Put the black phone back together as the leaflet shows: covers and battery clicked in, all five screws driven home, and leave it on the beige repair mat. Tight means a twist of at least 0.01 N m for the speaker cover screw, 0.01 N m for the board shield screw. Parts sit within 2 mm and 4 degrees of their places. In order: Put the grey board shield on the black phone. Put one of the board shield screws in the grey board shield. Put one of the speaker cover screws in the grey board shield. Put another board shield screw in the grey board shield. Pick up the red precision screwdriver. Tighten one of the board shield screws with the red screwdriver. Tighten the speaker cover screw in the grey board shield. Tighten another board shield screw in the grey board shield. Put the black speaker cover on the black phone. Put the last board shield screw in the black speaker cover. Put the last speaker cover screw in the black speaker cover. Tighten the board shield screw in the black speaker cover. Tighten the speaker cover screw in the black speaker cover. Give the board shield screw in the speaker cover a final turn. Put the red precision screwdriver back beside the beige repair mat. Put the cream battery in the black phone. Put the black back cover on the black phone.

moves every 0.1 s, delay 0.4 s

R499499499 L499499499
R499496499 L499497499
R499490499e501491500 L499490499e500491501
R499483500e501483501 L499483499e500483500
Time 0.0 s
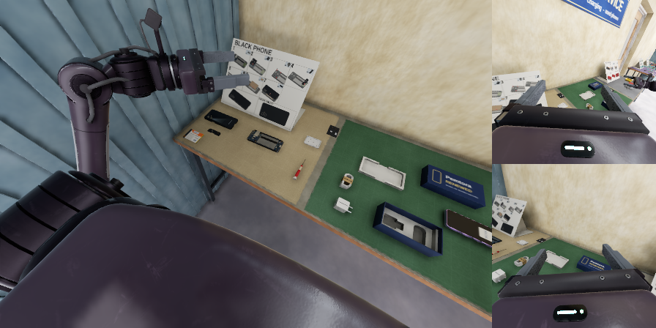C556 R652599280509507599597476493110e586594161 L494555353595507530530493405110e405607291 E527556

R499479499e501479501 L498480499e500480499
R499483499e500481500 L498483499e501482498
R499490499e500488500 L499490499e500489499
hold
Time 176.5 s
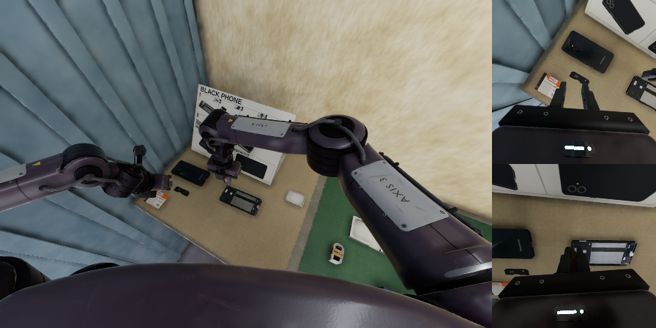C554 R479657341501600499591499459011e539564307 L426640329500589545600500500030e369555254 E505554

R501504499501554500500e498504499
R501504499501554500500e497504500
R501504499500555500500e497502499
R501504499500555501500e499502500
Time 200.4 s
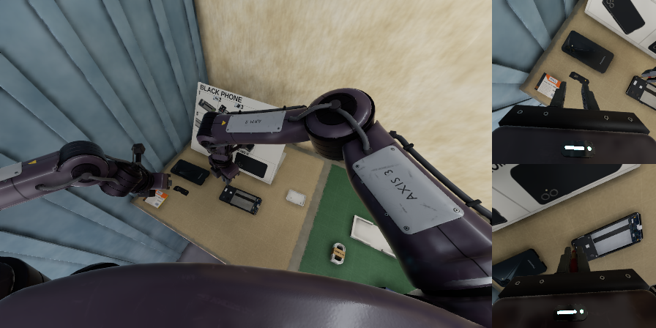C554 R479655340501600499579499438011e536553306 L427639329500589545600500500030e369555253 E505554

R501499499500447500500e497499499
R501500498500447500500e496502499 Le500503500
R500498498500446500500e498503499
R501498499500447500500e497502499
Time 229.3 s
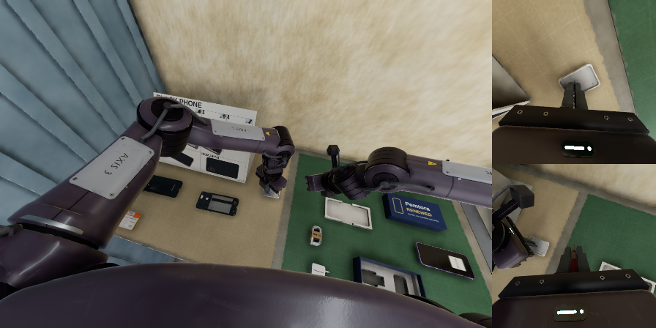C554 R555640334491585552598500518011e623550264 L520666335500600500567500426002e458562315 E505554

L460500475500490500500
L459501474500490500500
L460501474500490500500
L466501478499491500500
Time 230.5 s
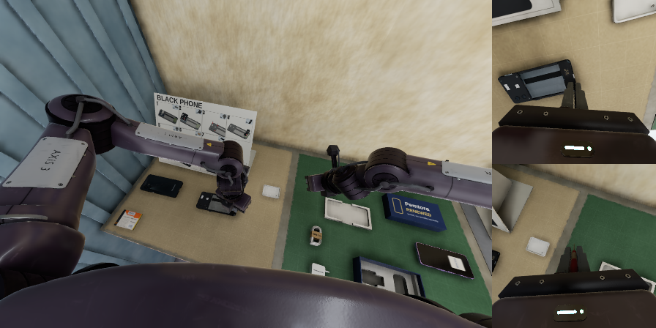C554 R556641334491585552598500518011e623550264 L487663314500600500586500448003e422560314 E505554

hold
L499500500
hold
hold
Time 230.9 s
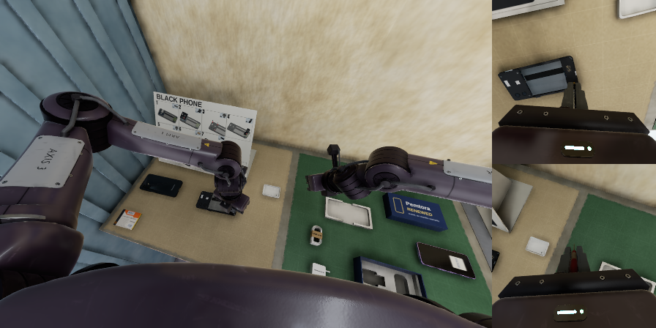C554 R556640334491585552598500518011e623550264 L486662313500600500586500450003e421558314 E505554

hold
L499503499
L499507499
L499506500
L499504500
hold
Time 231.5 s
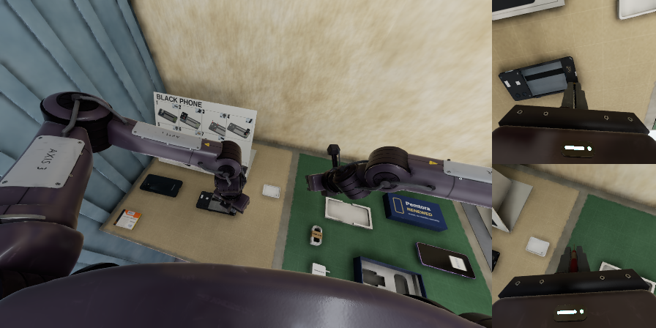C554 R556640334491585552598500518011e623550264 L486662314500600500586500449003e421558314 E505554

hold
hold
L500500499
L500501499
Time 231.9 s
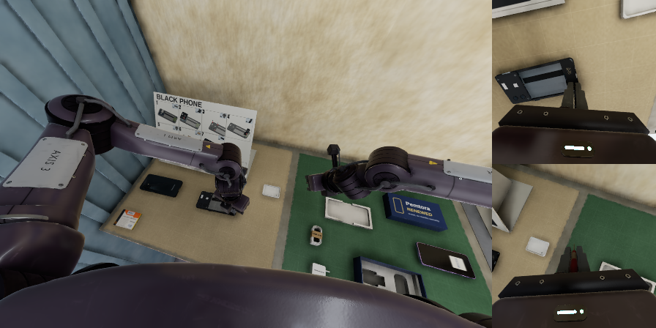C554 R556640334491585552598500518011e623550264 L486664314500600500586500450003e421560314 E505554

L500502499
L499502499500500500515
hold
hold
hold
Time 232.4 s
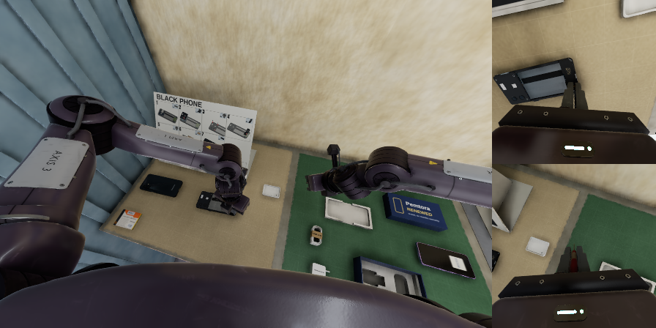C554 R556640334491585552598500518011e623550264 L486665314500600500586500450003e422560314 E505554

hold
hold
hold
hold
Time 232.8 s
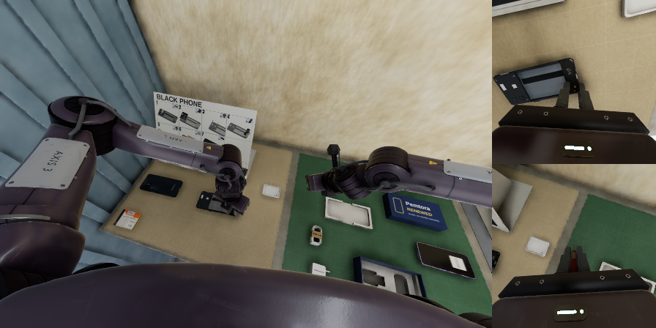C554 R556640334491585552598500518011e623550264 L486665314499600500586500450017e422560314 E505554

L500497498
L501494498
L504494494
L507497489
L505501491
L501502497
L498503500
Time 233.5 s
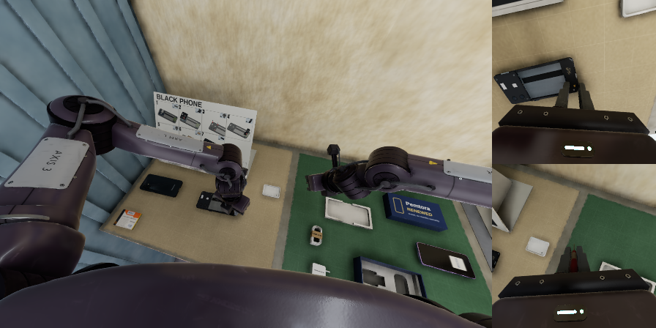C554 R556640334491585552598500518011e623550264 L487664314500600500586500450018e422560314 E505554

L498503500
L499503499
L499503499
hold
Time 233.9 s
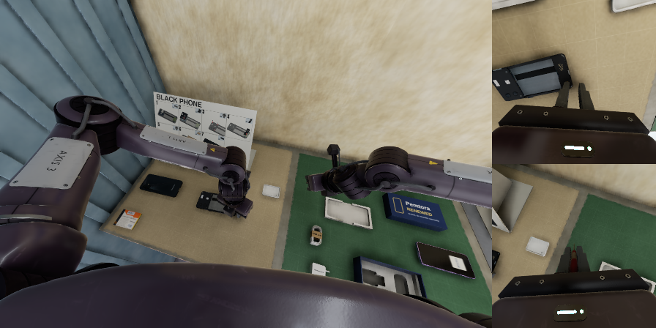C554 R556640334491585552598500518011e623550264 L489664311500600500586500450018e424560315 E505554

L499503499
hold
hold
hold
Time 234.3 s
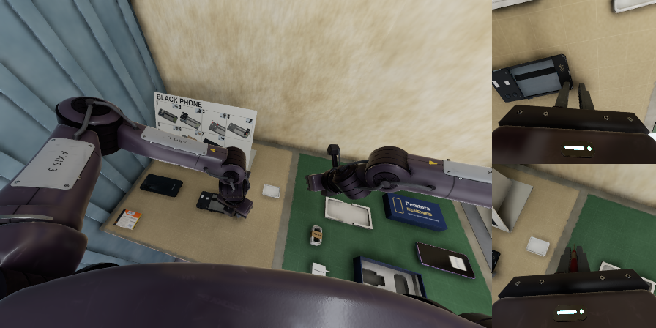C554 R556640334491585552598500518011e623550264 L489665311499600500586500450018e424561315 E505554

L499496499
L501489500500500499497
L513486505500497497496
L526488510499494496500
L537493515498492495500
L544498519498490494500
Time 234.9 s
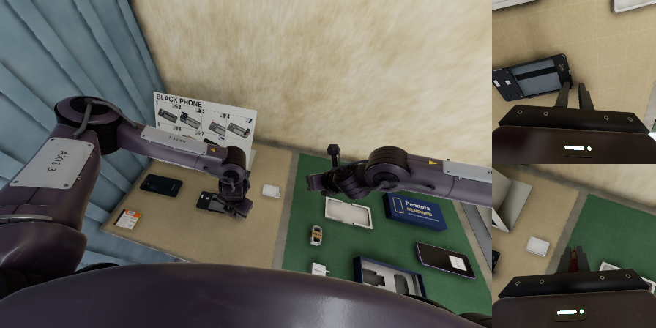C554 R556640334491585552598500518011e623550264 L489664311499600500586500450018e424561315 E505554

L546500520498490494497
L545500519498490494500
L539499517499491494497
L531499514499493495500
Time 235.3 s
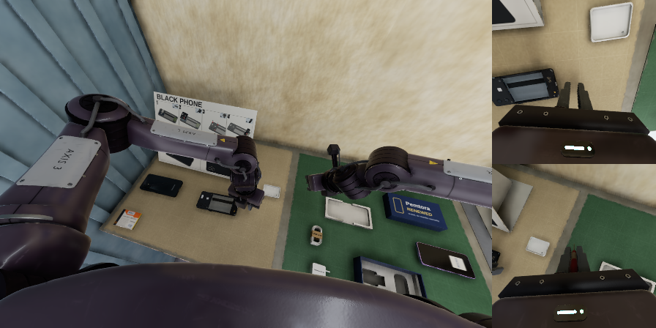C554 R556640334491585552598500518011e623550264 L502660317506600498591494458014e429560316 E505554

L523499509499495496500
L516499507499496498500
L509499504500497499500
L505500501500499499500
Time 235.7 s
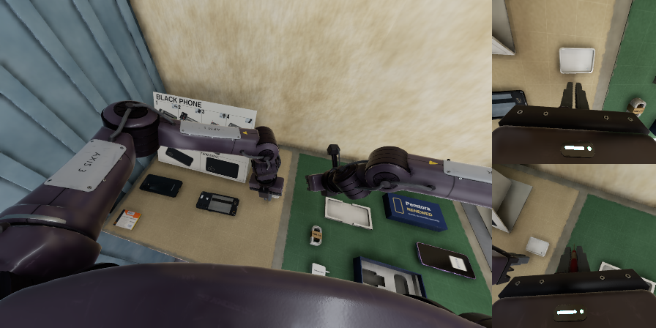C554 R555640334491585552598500518011e623550264 L519660325514599496595486471005e441564316 E505554

L502500500
hold
hold
hold
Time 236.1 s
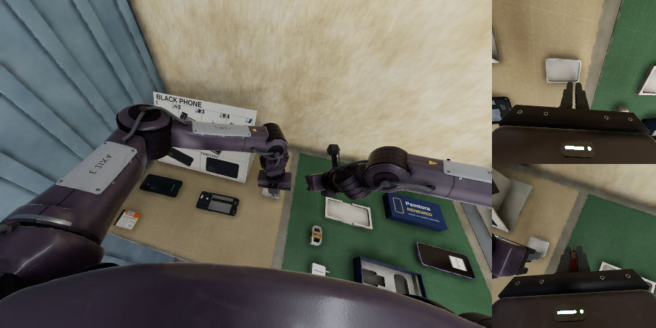C554 R555640334491585552598500518011e623550264 L527660328517598496596482478005e447566316 E505554

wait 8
L499503503
L500507507
L501508507
L501507505
L500506502
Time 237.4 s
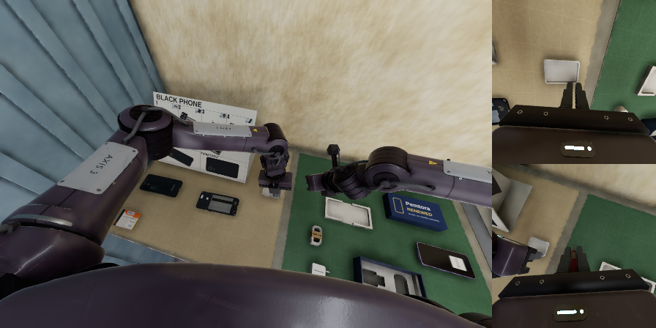C554 R555640334491585552598500518011e623550264 L528660329518598496596482478005e448566316 E505554

L499504500
L499503499
L499502499
hold
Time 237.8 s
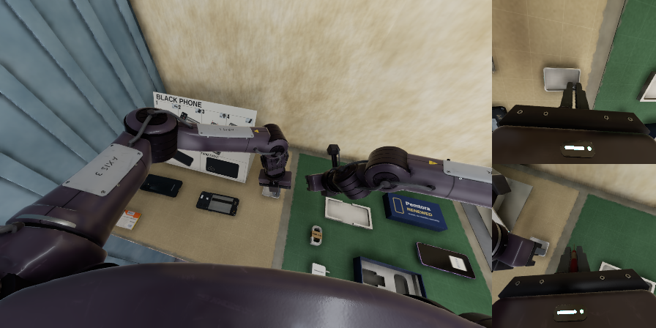C554 R555640334491585552598500518011e623550264 L528664332518598495596482478005e450568316 E505554

L499500499
hold
hold
L499500499500500499497
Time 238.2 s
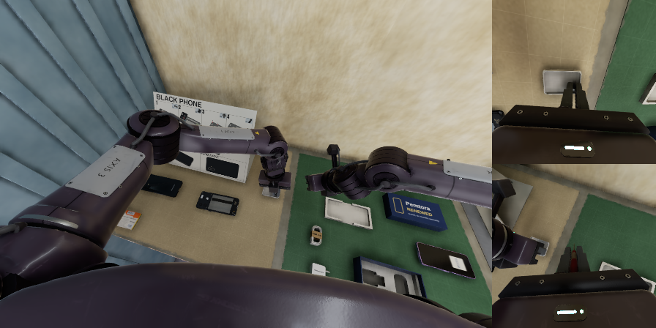C554 R555640334491585552598500518011e623550264 L529665332518598495596482478005e450568315 E505554

hold
hold
hold
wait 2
L499493499500500500508e503492501
